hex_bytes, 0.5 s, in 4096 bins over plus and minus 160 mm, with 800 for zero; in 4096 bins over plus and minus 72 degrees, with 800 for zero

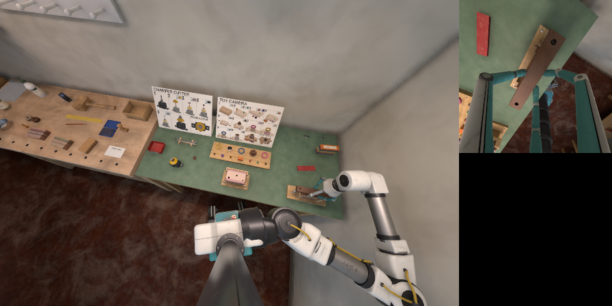R 477 881 148, 0 100 0, -22 0 -98, 40, tips 0 -29 200, 22 13 198, -21 13 198. Base. Head -8 66. Camera 1867, -1 91 41, 100 1 0

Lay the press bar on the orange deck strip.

8047FD8DA800800800DA680077482181985580F7DB863818800800800800800
